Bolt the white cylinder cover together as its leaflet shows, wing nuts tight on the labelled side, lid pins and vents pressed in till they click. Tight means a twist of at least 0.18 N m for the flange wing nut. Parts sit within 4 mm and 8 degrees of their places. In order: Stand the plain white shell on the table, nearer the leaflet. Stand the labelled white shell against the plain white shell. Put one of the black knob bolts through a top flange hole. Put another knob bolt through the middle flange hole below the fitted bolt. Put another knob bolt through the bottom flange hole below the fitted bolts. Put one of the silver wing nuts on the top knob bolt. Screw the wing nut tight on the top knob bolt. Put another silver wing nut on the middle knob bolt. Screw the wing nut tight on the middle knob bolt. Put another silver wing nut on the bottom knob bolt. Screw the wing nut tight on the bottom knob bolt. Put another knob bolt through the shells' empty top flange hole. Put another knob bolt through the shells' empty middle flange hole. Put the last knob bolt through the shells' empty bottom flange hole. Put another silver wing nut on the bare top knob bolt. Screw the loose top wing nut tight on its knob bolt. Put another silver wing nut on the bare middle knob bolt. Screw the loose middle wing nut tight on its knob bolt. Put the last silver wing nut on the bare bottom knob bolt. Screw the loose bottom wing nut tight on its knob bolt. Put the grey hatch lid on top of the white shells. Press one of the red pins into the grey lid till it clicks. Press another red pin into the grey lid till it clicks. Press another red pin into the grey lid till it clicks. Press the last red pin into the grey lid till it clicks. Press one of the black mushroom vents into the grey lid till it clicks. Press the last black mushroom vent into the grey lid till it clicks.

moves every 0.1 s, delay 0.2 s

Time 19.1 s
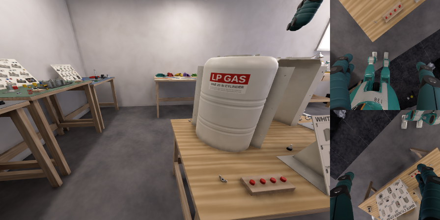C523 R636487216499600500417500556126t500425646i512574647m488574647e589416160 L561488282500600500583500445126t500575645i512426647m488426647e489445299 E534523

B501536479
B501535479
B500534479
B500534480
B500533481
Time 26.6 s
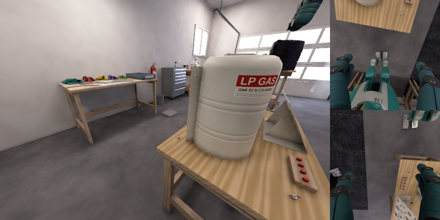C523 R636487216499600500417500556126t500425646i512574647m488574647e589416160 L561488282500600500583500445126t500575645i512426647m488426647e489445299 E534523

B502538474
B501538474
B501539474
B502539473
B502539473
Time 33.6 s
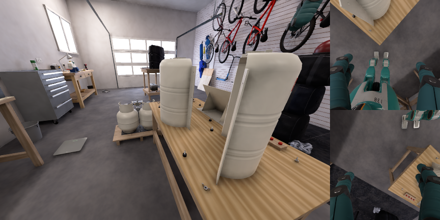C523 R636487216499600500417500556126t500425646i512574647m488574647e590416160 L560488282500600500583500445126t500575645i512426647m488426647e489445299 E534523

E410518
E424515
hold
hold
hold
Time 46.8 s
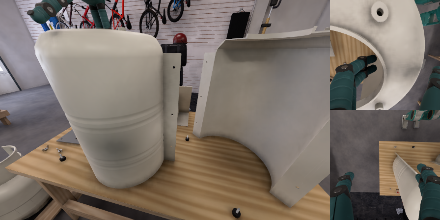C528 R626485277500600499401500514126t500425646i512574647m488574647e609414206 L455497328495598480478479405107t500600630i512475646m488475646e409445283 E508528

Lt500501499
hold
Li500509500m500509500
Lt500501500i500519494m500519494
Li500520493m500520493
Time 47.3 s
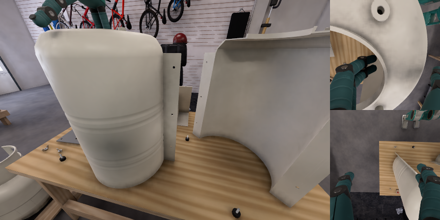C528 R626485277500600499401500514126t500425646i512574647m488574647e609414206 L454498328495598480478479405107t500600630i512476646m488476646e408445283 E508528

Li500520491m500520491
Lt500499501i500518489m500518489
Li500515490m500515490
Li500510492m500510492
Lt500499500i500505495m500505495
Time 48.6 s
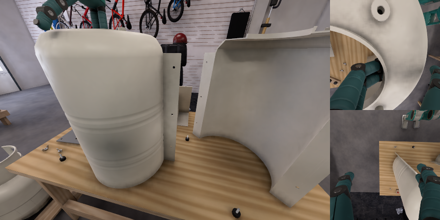C528 R626484277500600499401500514126t500425646i512574647m488574647e609414206 L454498328495598480478479405067t500596633i512512628m488512628e408445283 E508528

L500493500e502494498
L500489500
L500483500m500503496
L501481500
L501476500
L500475500
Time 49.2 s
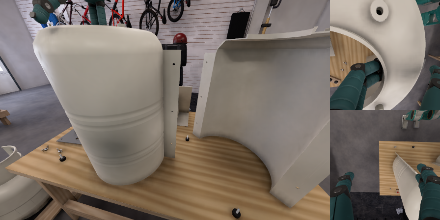C528 R626485277500600499401500514126t500425646i512574647m488574647e609414206 L454495328495598480478479405068t500596633i512510630m488511630e409443282 E508528

L500477500
L501482499
L501484499
L500487499
L500490500
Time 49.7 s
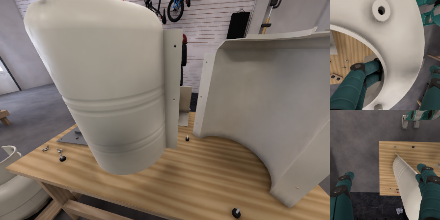C528 R626485277500600499401500514126t500425646i512574647m488574647e609414206 L454485328495598480478480405069t500596633i512510630m488510630e411439282 E508528

L501493500
L501495500
hold
hold
hold
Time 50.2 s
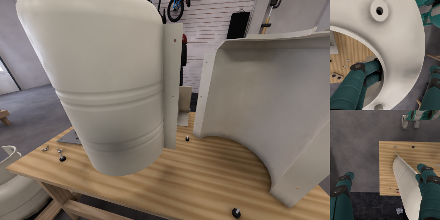C528 R626485277500600499401500514126t500425646i512574647m488574647e609414206 L455481328495598480478480405068t500596633i512510630m488510630e412438281 E508528

L500497499
hold
L501497500499498500500
L501497500499497500500
L502497500500496500500
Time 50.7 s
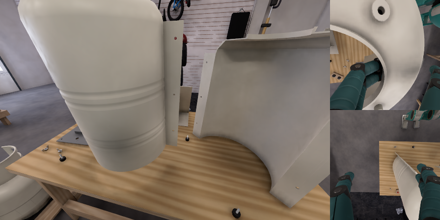C528 R626485277500600499401500514126t500425646i512574647m488574647e609414206 L454481328495598480478480405069t500596633i512510630m488510630e412438281 E508528

L502497501500495500500
L502497501500494500500
L503497501500492500500
L504497501500491500500
L505497501500490500500
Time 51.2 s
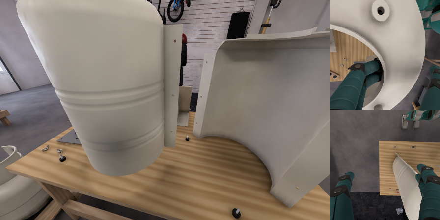C528 R626485277500600499401500514126t500425646i512574647m488574647e609414206 L455481329497598479486479403068t500596633i512510630m488510630e413438282 E508528

L505497501500488500500
L505496502500487500500
L506496502500486500500
L506497502500485500500e502496499
L506497502500485500500e502496499
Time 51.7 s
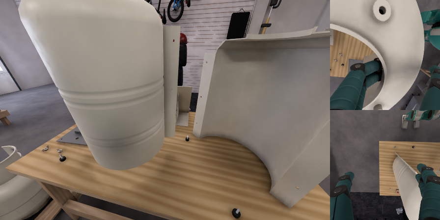C528 R626485277500600499401500514126t500425646i512574647m488574647e609414206 L458481330501598479506479402069t500596633i512510630m488510630e414438282 E508528

L506496502500485500500e501498499
L506496502500486500500e501498498
L506497502500486500500e501499499
L506497502500485500500e501498499
L506497502500485500500e500498499
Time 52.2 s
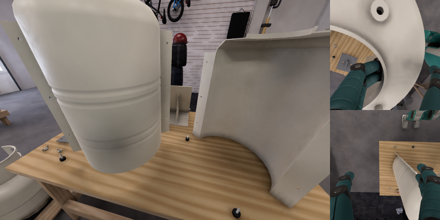C528 R626485277500600499401500514126t500425646i512574647m488574647e609414206 L461481331507598480534479408069t500596633i512510630m488510630e414437282 E508528

L506496502500486500500e500498498
L505497501500486500500e499498498
L506496501500485499500e499497498
L506497502500485500500e501498499
L506496502500485500500e500498498
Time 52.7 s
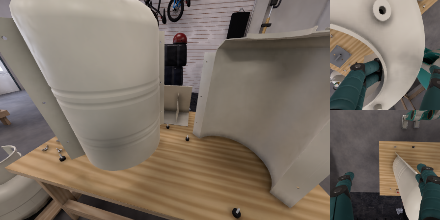C528 R626484277500600499401500514126t500425646i512574647m488574647e609414205 L465481332512598483558479421069t500596633i512510630m488510630e414436282 E508528

L506497502500486500500e499498497
L505497502500486500500e499497498
L506497502500485500500e499497498
L506496502500485500500e499498497
L506495501500485499500e500496497
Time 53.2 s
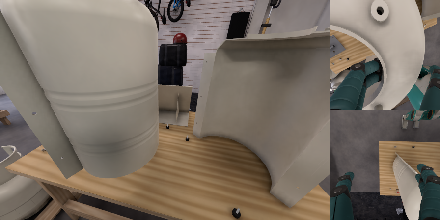C528 R626485277500600499401500514126t500425646i512574647m488574647e609414206 L468481334516598487578479441068t500596633i512510630m488510630e414436281 E508528

L506496501500486499500e500496497
L506498502500485500500e500497499
L506497502500485500500e500496499
L505496502500485500500e500496498
L506495501501485500500e501495497
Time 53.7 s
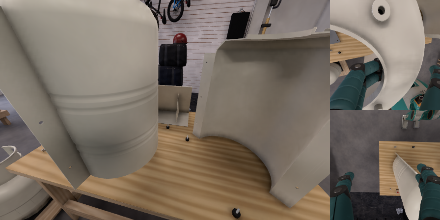C528 R626485277500600499401500514126t500425646i512574647m488574647e609414206 L471481335520598493592479466069t500596633i512510630m488510630e414434281 E508528

L506496501500485500500e502496498
L506497502500486500500e502496499
L506498502500486500500e501496498
L506496501500486499500e501495498
L506495501500485499500
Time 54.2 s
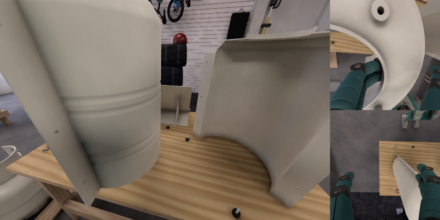C528 R626485277500600499401500514126t500425646i512574647m488574647e609414206 L475481337520598498598480493069t500596633i512510630m488510630e415433280 E508528

L505497501500485500500
L505497501501489500500
L503496500501495500500
hold
hold
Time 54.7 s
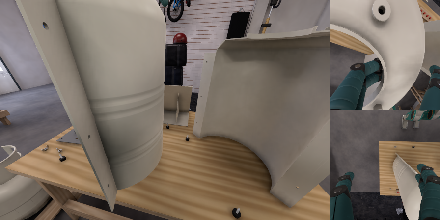C528 R626484277500600499401500514126t500425646i512574647m488574647e609414205 L478481338521598504596479518069t500596633i512510630m488510630e416431280 E508528

hold
hold
hold
L499497499
hold
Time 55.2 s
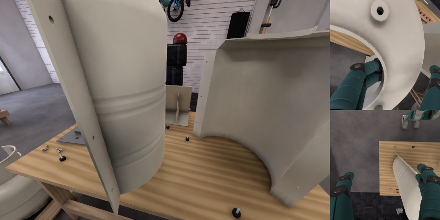C528 R626485277500600499401500514126t500425646i512574647m488574647e609414206 L478481338520598505596479519068t500596633i512510630m488510630e416430280 E508528

L499496499
hold
L500496499
L501496499500499500500
L503497500500493500500
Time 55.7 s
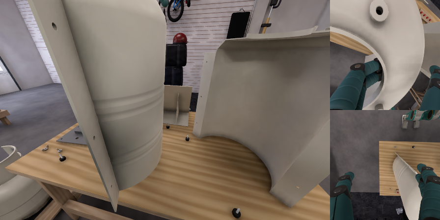C528 R626485277500600499401500514126t500425646i512574647m488574647e609414206 L478481338520598505596479519069t500596633i512510630m488510630e416430279 E508528

L505497501500488500500
L506496501500486500500
L506496502500485500500
L506496502500485499500
L506497501500485499500
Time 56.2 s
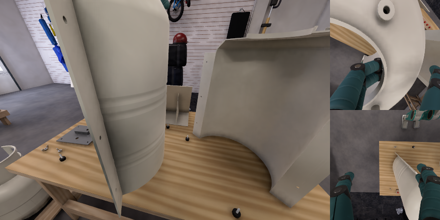C528 R626485277500600499401500514126t500425646i512574647m488574647e609414206 L480481338519598507592480534069t500596633i512510630m488510630e417429279 E508528

L506497501501485500500
L506496501501485500500
L506496501500485500500
L506496501500486500500
L506497502500486500500e510493498
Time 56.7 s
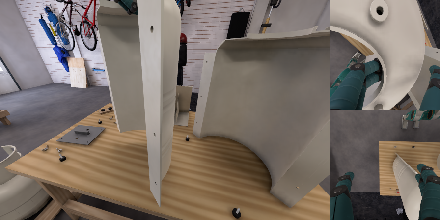C528 R626485277500600499401500514126t500425646i512574647m488574647e609414206 L483481340517598513578479559069t500596633i512510630m488510630e420427279 E508528

L507497502500485500500
L506497501500485500500
L506498501501485500500
L506498502501485500500
L507499501500486500500
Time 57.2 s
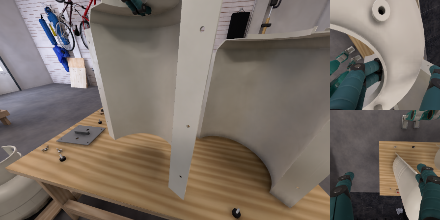C528 R626485277500600499401500514126t500425646i512574647m488574647e609414206 L486481341512598516559480578069t500596633i512510630m488510630e425425279 E508528

L506500501500487500500
L505501501501488500500
L505503501501489500500
L504505501500490500500
L503506501500491500500
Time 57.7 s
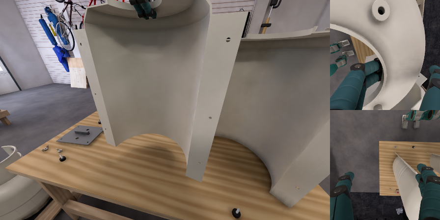C528 R626485277500600499401500514126t500425646i512574647m488574647e609414206 L490483343507598520536479591069t500596633i512510630m488510630e431424279 E508528

L503507500500492499500
L503507500500494499500
L502507500500496500500
L501507499501497500500
L501508499501498500500
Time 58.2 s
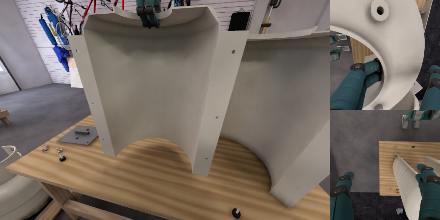C528 R626485277500600499401500514126t500425646i512574647m488574647e609414206 L491488343505598520521479596069t500596633i512510630m488510630e434425280 E508528

L500507500
L500507499
L500505499
L500504499
L500503499
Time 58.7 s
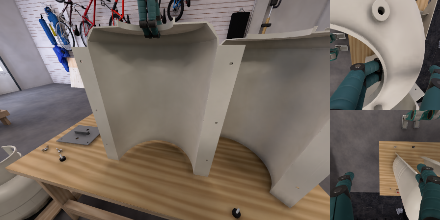C528 R626485277500600499401500514126t500425646i512574647m488574647e609414206 L492495344504598521518479596069t500596633i512510630m488510630e434427282 E508528

L500503499
L500501499500500500500
L500502499i500503497m500503497
L500503499i500503497m500503497
L500503500i500503497m500503497
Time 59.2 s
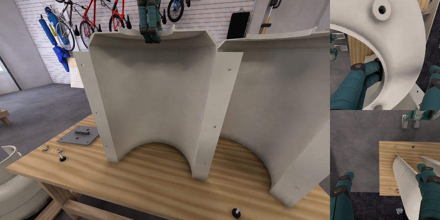C528 R626485277499600499401500514126t500425646i512574647m488574647e609414206 L492498344504598521518479596067t500596633i512511629m488511629e434429282 E508528

L500502500
L500501500i500502499m500502499
L499501500i500500501m500501501e501499500
Le502498499
L500500500
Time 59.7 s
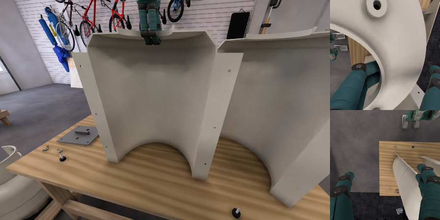C528 R626485277499600499401500514126t500425646i512574647m488574647e609414206 L492499344504598521518479596065t500596633i512514626m488513626e434429283 E508528

hold
hold
hold
Li500493508m500493508
Li500483512m500483512
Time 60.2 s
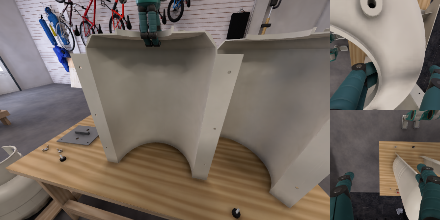C528 R626485277500600499401500514126t500425646i512574647m488574647e609414206 L492500344504598521518479596066t500596633i512513628m488513628e434429282 E508528

Li500482511m500482511
Li500481510m500481510
L500502500i500480508m500480508
Li500480506m500481506
Li500483503m500484503
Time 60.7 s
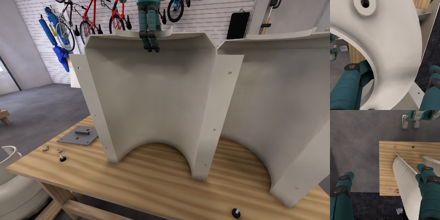C528 R626485277500600499401500514126t500425646i512574647m488574647e609414206 L492500344504598521518479596087t500596633i512491643m488491643e434429282 E508528

Li500489501m500488501
hold
Lt500501499m500497499
Lt500503498
hold
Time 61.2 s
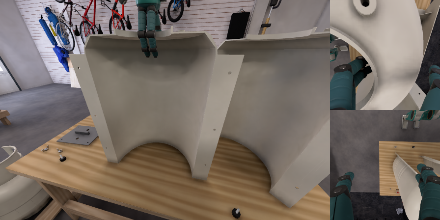C528 R626485277499600499401500514126t500425646i512574647m488574647e609414206 L492500344504598521518479596107t500596633i512471647m488471647e434429282 E508528

Lt500491506i500476500m500476500
L500496500t500463514i500471499m500471500
L500492500t500465513i500476499
L500486500t500474506
L500482499t500486502
L500479499t500490501
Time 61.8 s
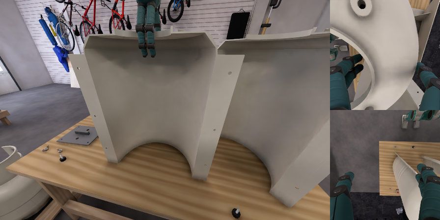C528 R626485277500600499401500514126t500425646i512574647m488574647e609414206 L492498344504598521518479596107t500568644i512444647m488445647e434429282 E508528

L500478499
L500479500t500499500
L500480500t500502500
L500484500t500503500
L500490500
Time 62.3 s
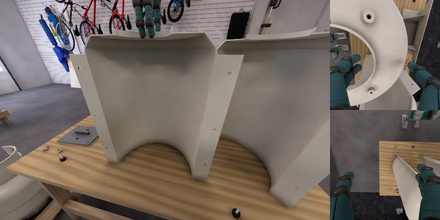C528 R626485277500600499401500514126t500425646i512574647m488574647e609414206 L492486344504598521518479596097t500557646i512442646m488443646e435425280 E508528

L500496500
hold
hold
R500500500
hold
L500500501
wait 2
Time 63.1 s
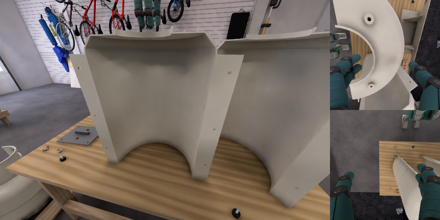C528 R626485277500600499401500514126t500425646i512574647m488574647e609414206 L492483344504598521518479596099t500559646i512442646m488443646e435424279 E508528

hold
L500496500
L500492500
L498487501
L494484503500502500500
L486485509500504500500
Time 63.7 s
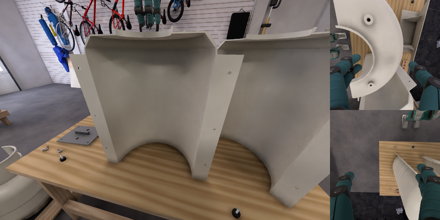C528 R626485277500600499401500514126t500425646i512574647m488574647e609414206 L492481344504598521518479596099t500559646i512442646m488443646e436423279 E508528

L477489515500506500500
L469494521500507500500
L465496524500509500500
L462497526500510500500
L463497526500509500500
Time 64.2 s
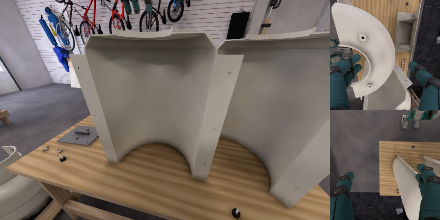C528 R626485277499600499401500514126t500425646i512574647m488574647e609414206 L482474350506598520526479594099t500559646i512442646m488443646e432425280 E508528

L465498524500509500500
L469498521500508500500
L477498516500506500500
L486499510501504501500
L493499505501502501500
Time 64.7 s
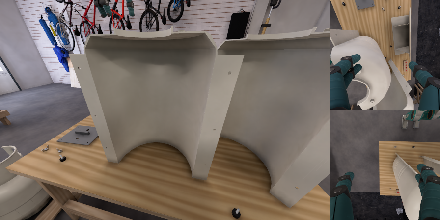C528 R626485277500600499401500514126t500425646i512574647m488574647e609414206 L462473363509598518542479589099t500559646i512442646m488443646e432432284 E508528

hold
hold
hold
B500499498
B500495492
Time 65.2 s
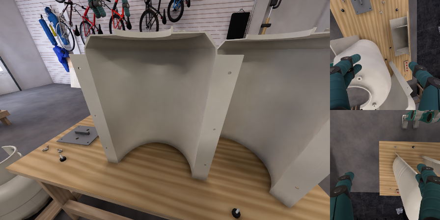C528 R626485277500600499401500514126t500425646i512574647m488574647e609414206 L458472366510598519545479587099t500559646i512442646m488443646e434435285 E508528

B500489483
B500483473
B499478466
B499474459
B499471453
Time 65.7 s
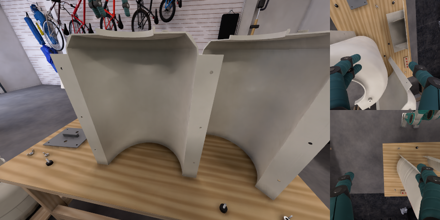C528 R626485277500600499401500514126t500425646i512574647m488574647e608414207 L458472366510598519545479587099t500559646i512442646m488443646e432435284 E508528

B498468448
B498466445
B498465445
B498465444
B498466445
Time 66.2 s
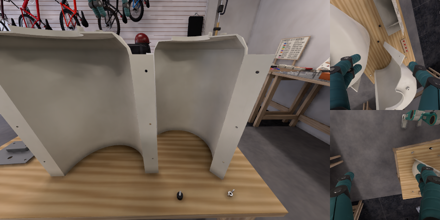C528 R626485277499600499401499514126t500425646i512574647m488574647e607414208 L458472366509598519545479587099t500559646i512442646m488443646e431435284 E508528

B499468448
B499470453
B499474459
B499479466
L498500500 B500484473
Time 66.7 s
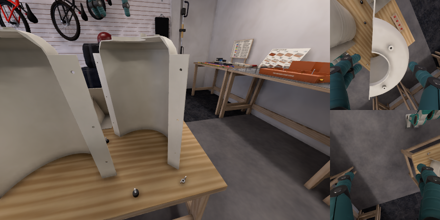C528 R626485277499600500401499514126t500425646i512574647m488574647e607414208 L458472366509598519545479587099t500559646i512442646m488443646e432435284 E508528

B500489482
B500494491
hold
hold
hold
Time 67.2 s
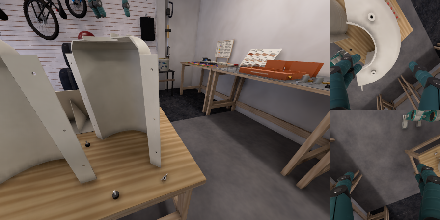C528 R626485277499600499401499514126t500425646i512574647m488574647e608414206 L458472366509598519545479587099t500559646i512442646m488443646e434435285 E508528

hold
hold
E502500
E520499
E550496
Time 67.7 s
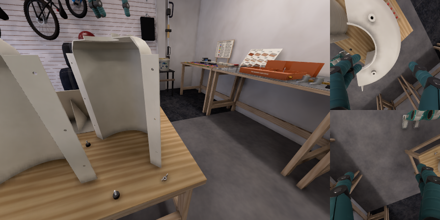C528 R626485277499600499401500514126t500425646i512574647m488574647e609414206 L458472366509598519545479587099t500559646i512442646m488443646e434435285 E508528

E579494
E593493
E586494
E559496
hold
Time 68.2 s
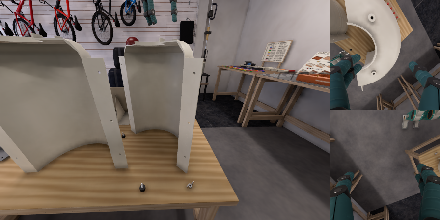C526 R636486233499600500411500545126t500425646i512574647m488574647e597415172 L507473372515598515571479567099t500559646i512442646m488443646e458435303 E527527

hold
hold
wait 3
Lt500505500i500505500m500505500
Lt500502502i500523501m500523501
Lt500508499
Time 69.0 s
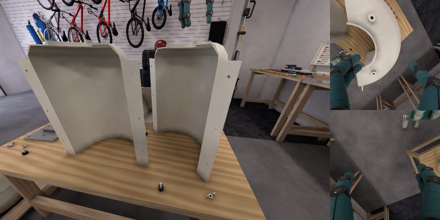C526 R636486212499600500419500559126t500425646i512574647m488574647e587415157 L529473369517598512580479556099t500559646i512442646m488442646e470435309 E536526

Lt500516495i500521500m500520500
Lt500517494i500516499m500516499
Lt500513495
Lt500509497
Lt500507498i500503500
